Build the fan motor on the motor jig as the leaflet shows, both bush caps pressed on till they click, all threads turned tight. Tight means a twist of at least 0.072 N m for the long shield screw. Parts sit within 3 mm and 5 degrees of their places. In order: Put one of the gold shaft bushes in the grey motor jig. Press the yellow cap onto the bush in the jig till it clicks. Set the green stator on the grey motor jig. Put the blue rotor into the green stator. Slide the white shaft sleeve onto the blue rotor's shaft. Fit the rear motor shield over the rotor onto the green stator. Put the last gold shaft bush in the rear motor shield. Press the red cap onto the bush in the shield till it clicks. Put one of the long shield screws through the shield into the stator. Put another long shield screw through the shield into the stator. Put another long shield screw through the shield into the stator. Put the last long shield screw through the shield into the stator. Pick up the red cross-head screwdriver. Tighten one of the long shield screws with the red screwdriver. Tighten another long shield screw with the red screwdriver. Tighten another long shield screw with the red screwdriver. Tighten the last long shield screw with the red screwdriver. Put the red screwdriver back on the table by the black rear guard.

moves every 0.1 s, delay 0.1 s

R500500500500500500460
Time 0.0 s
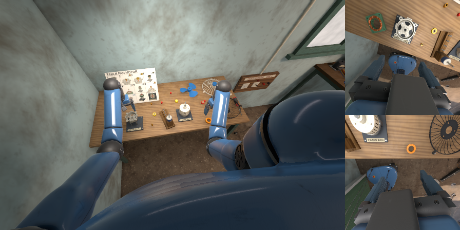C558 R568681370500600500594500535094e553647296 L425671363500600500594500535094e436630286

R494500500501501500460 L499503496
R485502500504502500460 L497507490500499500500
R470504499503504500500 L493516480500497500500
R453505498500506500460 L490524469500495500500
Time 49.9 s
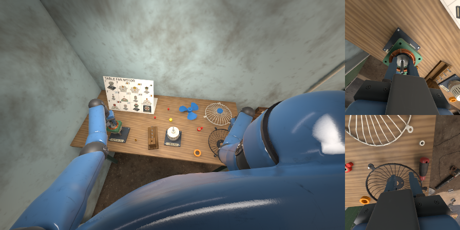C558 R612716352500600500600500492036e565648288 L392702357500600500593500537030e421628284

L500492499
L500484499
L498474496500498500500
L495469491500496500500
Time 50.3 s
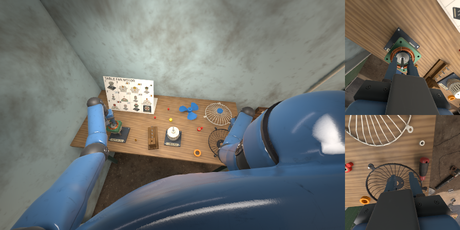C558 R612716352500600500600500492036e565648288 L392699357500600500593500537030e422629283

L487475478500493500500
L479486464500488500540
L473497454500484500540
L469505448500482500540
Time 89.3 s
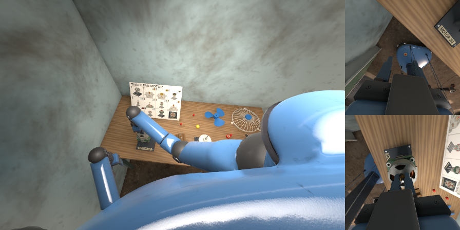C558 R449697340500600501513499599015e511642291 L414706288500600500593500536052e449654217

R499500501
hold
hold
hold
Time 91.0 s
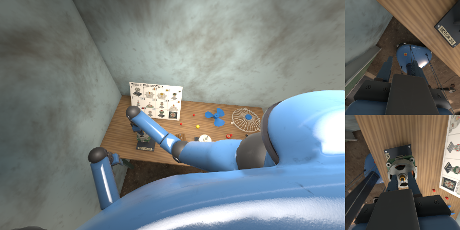C558 R449696340500600500513500599029e511642290 L414706288500600500593500536052e449653216

R511483501500505500500
R523482504500510500524
R538491507500516500500
R550502509500520500500
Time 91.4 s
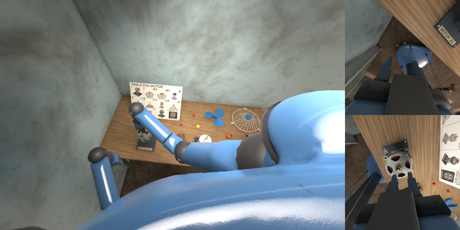C558 R457689341500600501524499597029e515644290 L415706288500600500593500536052e450653216

R556509509499523500500 L501499500
R559512510499525500500
R559514510500525500500
R559514509500524499500
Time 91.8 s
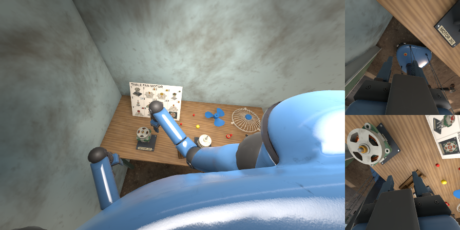C558 R481694346499600500557501582053e528649285 L414706288500600500593500536052e449653216

R559513507500524499500
R559513506500525499500
R559514506500525499500
R559514507501525499500
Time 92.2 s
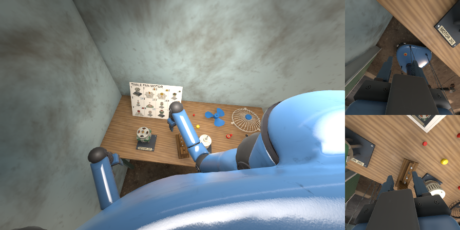C558 R508700349500600499584501555053e539652278 L414706288500600500593500536052e449653216

R559514506501525499500
R559513505500524500500
R560513503500524500500
R560514502500525499500
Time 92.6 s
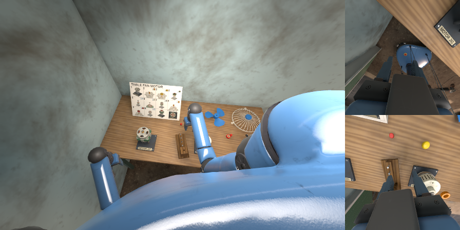C558 R534706351499600500598501520053e544653272 L414706288500600500593500536052e449653216

R560514501500525499500
R560514501500525499500
R559516501500524499500
R558518500500524499500
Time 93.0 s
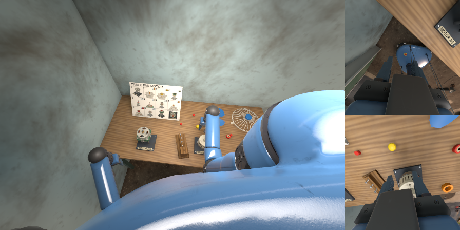C558 R561712351499600500598501481053e547653272 L414706288500600500593500536052e449653216

R558519499500524498500
R558521497500524499500
R558522497500523499500
R557522497500523499500
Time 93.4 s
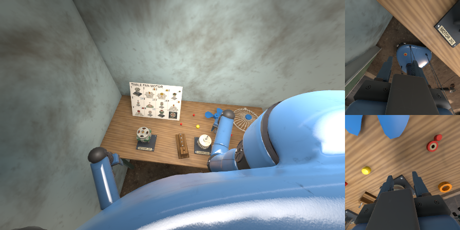C558 R586721350499600500585501447053e552653277 L414706288500600500593500536052e449653216

R555521497500522499500
R549519497500520499500
R534512499500514499500
R520506500500508499500
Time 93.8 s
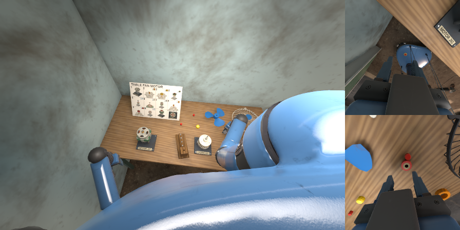C558 R607730348499600500565500424053e562649285 L414706288500600500593500536052e449653216

R510503500500504499500
R505502500
R503500500500501500500
hold
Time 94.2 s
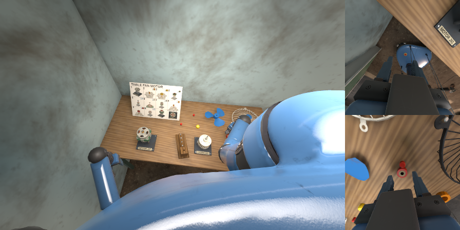C558 R613732348500600500559500419053e566648288 L414706288500600500593500536052e449653216

hold
hold
R500500500
hold
hold
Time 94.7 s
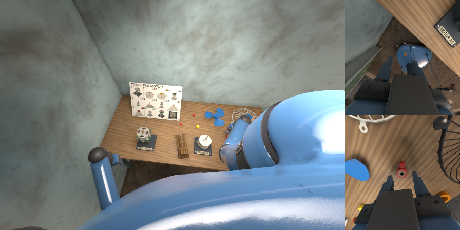C558 R613732348499600500558500419053e566648288 L414706288500600500593500536052e449653216

R500504501
R500508501500500499500
R500512501
R500515501500500500460
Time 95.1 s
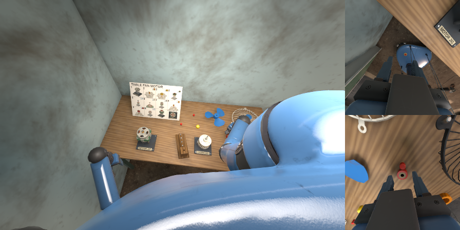C558 R613733348500600500558500419053e567647289 L414706288500600500593500536052e449653216

R500513501500500500460
R500508500500500500460
R500503500500500500460
R500501500500500500465
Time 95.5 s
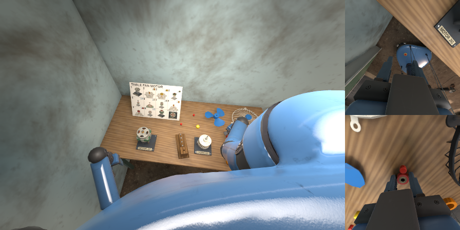C558 R613739348500600499558499419032e569646291 L414706288500600500593500536052e449653216

hold
hold
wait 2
R499493499
R497485500500499500500
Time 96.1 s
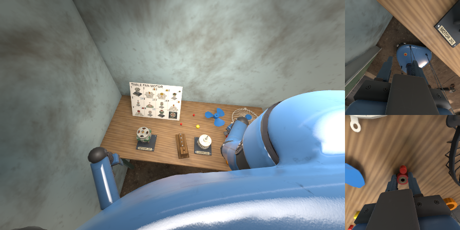C558 R613739348500600499558499419031e569646292 L414706288500600500593500536052e449653216

R489476501500497500500
R478471501500494500500
R463472502500490500500
R451475503500486500500
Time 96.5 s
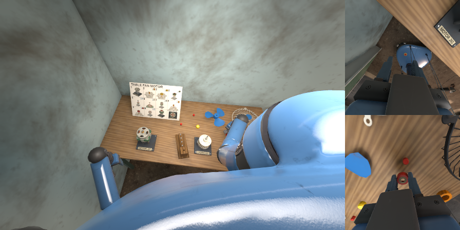C558 R608730349500600500562499422031e563649286 L414706288500600500593500536052e449653216

R445477504500485500500
R443478504500485501500
R442479504500484501500
R442480503500484501500
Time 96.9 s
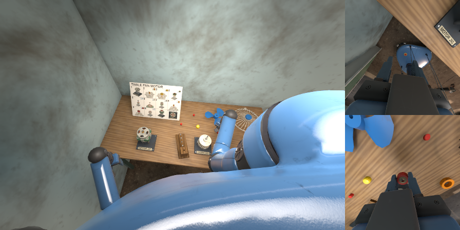C558 R585719350501600500578499437031e553652278 L414706288500600500593500536052e449653216

R441481502500484501500
R441483501500484501500
R440485500499484501500
R440486500499484501500
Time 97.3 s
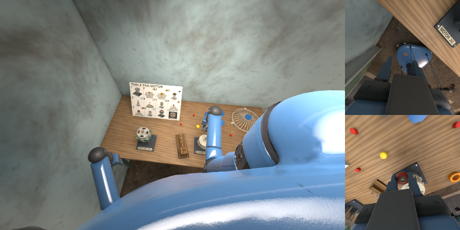C558 R559710351501600500591499458031e547653272 L414706288500600500593500536052e449653216

R439486499500483501500
R439487497500483501500
R440487496500484501500
R440487495500484501500
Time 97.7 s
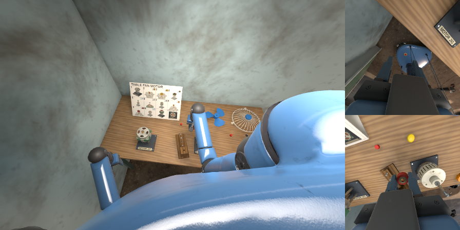C558 R533704351501600500598499482031e544653272 L414706288500600500593500536052e449653216

R439486495500483501500
R439486494500483501500
R439487493500484500500
R439487492499484500500
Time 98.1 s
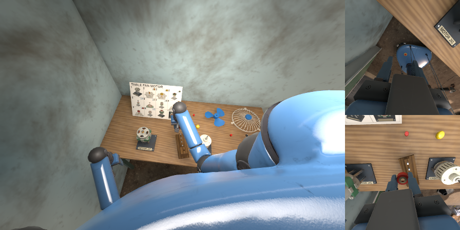C558 R510699349501600500600499504031e539653277 L414706288500600500593500536052e449653216

R440486492499484501500
R440486491500484501500
R440487490500484501500
R441487489500484501500
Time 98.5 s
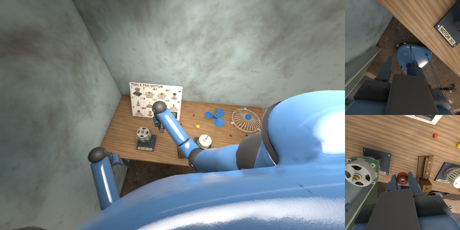C558 R480692344501600500595499531031e529650284 L414706288500600500593500536052e449653216

R444488489500484501500
R450490491500486500500
R465494494500491500500
R481497496500495501500
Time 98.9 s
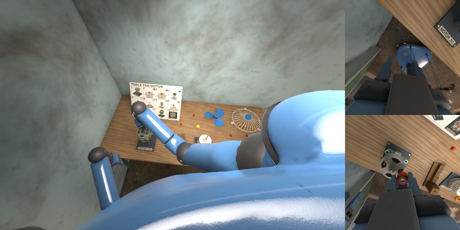C558 R456688340501600500585499553031e515644289 L414706288500600500593500536052e449653216

R492499498500497501500
R497499499
R499500500
hold
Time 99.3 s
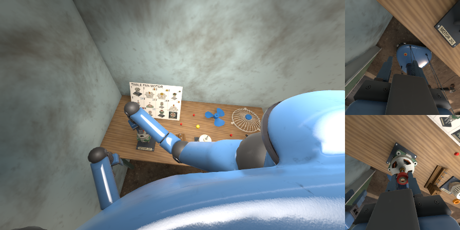C558 R450687339500600500582500557031e511642290 L414706288500600500593500536052e449653216

hold
hold
hold
hold
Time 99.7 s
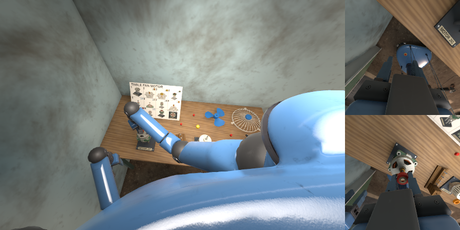C558 R450687339500600500582500557031e511642290 L414706288500600500593500536052e449653216

hold
hold
R499500500
R499502502
R499504502499499500500
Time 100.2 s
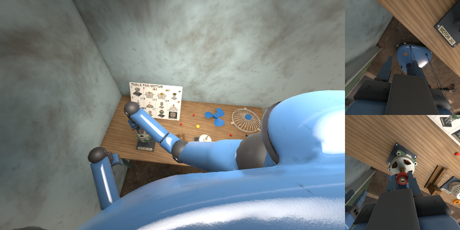C558 R450687339500600500582500557031e511642290 L414706288500600500593500536052e449653216

R499505501
R500505500500500501500
R500505500
R500505500
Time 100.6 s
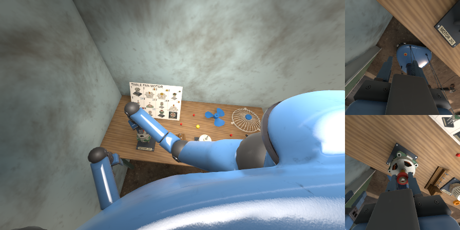C558 R449689340500600499582500558031e511642290 L414706288500600500593500536052e449653216

R500505500
R500505500
R500505500
R501505500
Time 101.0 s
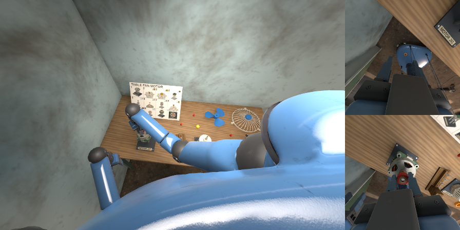C558 R449691340499600500582501558031e511642290 L414706288500600500593500536052e449653216

R501505500
R500505500
R500505499
R500505499
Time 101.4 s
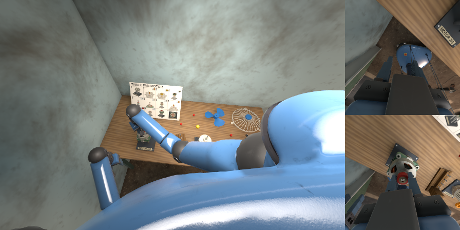C558 R449694340499600500582501558031e512643290 L414706288500600500593500536052e449653216

R500505500
R500505500
R500505500
R500507500
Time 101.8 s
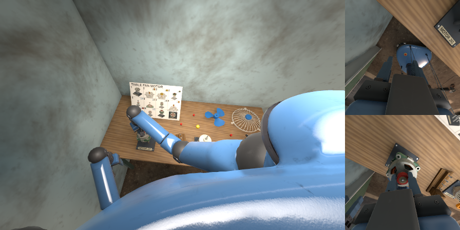C558 R449696340500600500582501558031e512643290 L414706288500600500593500536052e449653216

R500510500
R500512500
R500514500
R500515500
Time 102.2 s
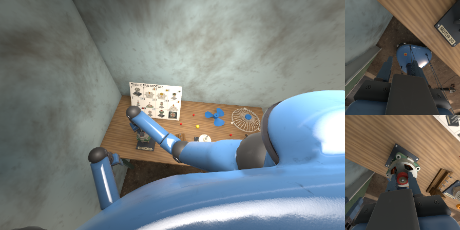C557 R449696341500600501582500557031e511643291 L414706288500600500593500536052e449654217

R499501502500500500500
hold
R499498500500500500500
hold
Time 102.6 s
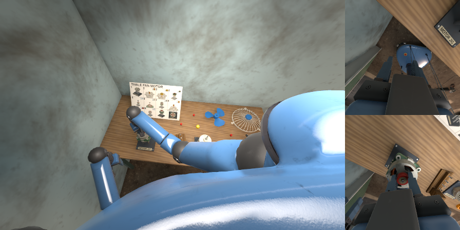C558 R449697340500600500582500558031e512643290 L414706287500600500593500536052e449653216

hold
R500498500
hold
hold
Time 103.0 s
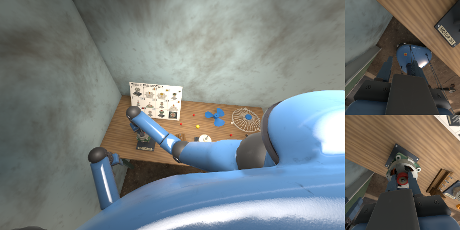C558 R449697340500600500582500558031e511643290 L414706288500600500593500536052e449653216

hold
hold
R500499499500500500510
R501499499499500500509
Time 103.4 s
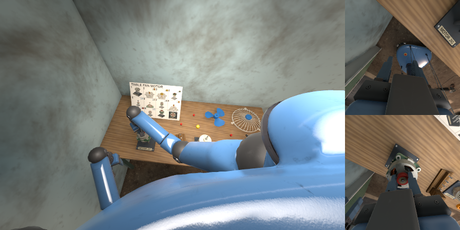C558 R449697340500600500582500558031e512643290 L414706288500600500593500536052e449653216

hold
R500500500500500500500
hold
R501495500
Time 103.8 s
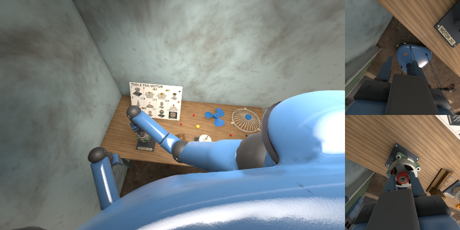C558 R449697340500600500582501558040e511643290 L414706288500600500593500536052e449653216

R502488500
R510483501500502500500
R521482503500505500482
R535492505500509500500
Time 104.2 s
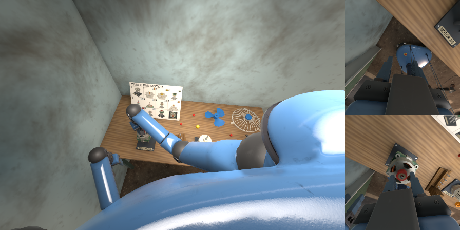C558 R451692340500600500583500556040e513643290 L414706288500600500593500536052e449653216

R547507507500511500500
R553520508500512500500
R553527509500513499500
R553530509500513499500
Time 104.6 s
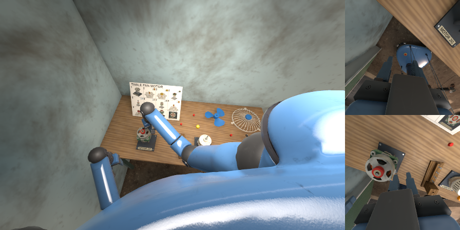C558 R470694343499600500590501543022e524648286 L414706288500600500593500536052e449653216

R552530508500513500500
R552531507500513500500
R553531508500513499500
R551530508500512499500
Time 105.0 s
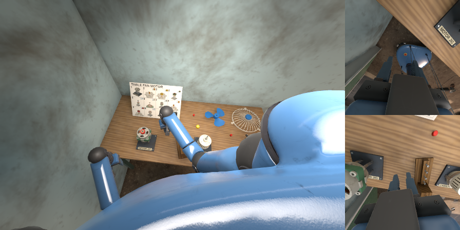C558 R494708347499600499597501524022e536652279 L414706288500600500593500536052e449653216

R547528507500511499500
R534521505501508499500
R519513503501505500500
R509507502
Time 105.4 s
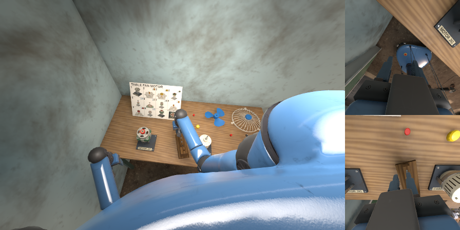C558 R513720349500600499600500507022e541653275 L414706288500600500593500536052e449653216

R505503501500501499500
R502501501
R501500501 L500500500
hold
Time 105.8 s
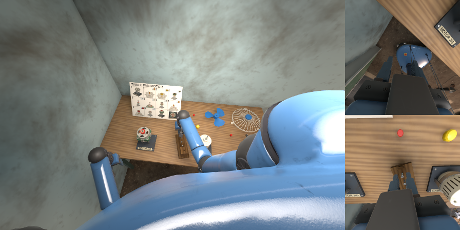C558 R517722350500600499600500505022e542653275 L414706288500600500593500536052e449653216

R500500500
hold
hold
R499505500
R498510500500499501500
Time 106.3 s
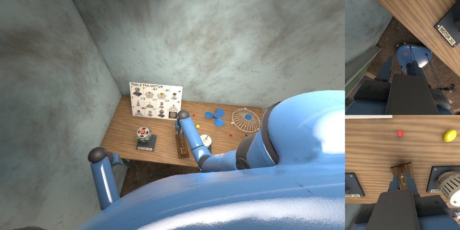C558 R517722350500600499600500505022e542653275 L414706288500600500593500536052e449653216

R498512500
R499510501501499500500
R499506500
hold
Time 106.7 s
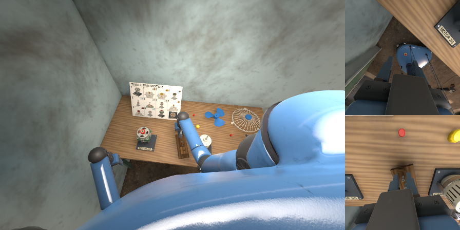C558 R516727350500600500600500506022e541653276 L414706288500600500593500536052e449653216

hold
R501500500500500500478
hold
R500500500
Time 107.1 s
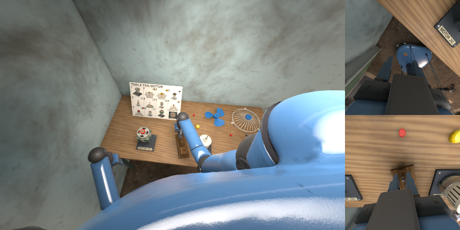C558 R516727350500600500600500507022e541653276 L414706288500600500593500536052e449653216

hold
hold
hold
hold
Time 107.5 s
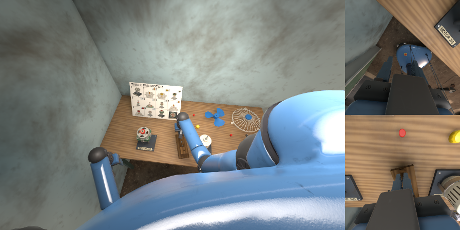C558 R516727350500600500600500507008e541653276 L414706288500600500593500536052e449653216

hold
R500493500
R500484500
R500473500
R499464500
